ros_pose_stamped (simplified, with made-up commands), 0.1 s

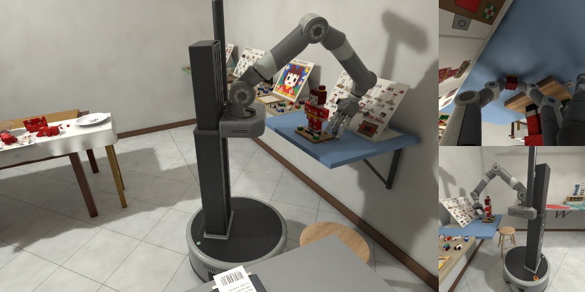R 531 209 810, -33 13 -93, -35 -94 0, 22, tips 0 -25 176, 30 125 157, 0 20 179, -30 125 157. Base. Camera 209 -1232 1427, -19 87 -45, 98 18 -7
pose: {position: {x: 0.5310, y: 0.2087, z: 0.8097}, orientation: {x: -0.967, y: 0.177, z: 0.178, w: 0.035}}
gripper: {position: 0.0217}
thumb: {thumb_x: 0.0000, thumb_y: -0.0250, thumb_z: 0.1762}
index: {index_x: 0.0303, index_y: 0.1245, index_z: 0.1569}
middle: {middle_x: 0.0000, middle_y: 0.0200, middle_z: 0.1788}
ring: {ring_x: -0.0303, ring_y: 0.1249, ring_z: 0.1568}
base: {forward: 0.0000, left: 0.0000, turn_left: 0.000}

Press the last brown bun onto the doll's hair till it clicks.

pose: {position: {x: 0.5310, y: 0.2086, z: 0.8099}, orientation: {x: -0.967, y: 0.177, z: 0.178, w: 0.035}}
gripper: {position: 0.0054}
thumb: {thumb_x: 0.0000, thumb_y: -0.0202, thumb_z: 0.1761}
index: {index_x: 0.0303, index_y: 0.1246, index_z: 0.1568}
middle: {middle_x: 0.0000, middle_y: 0.0137, middle_z: 0.1768}
ring: {ring_x: -0.0303, ring_y: 0.1244, ring_z: 0.1570}
base: {forward: 0.0002, left: 0.0000, turn_left: 0.000}
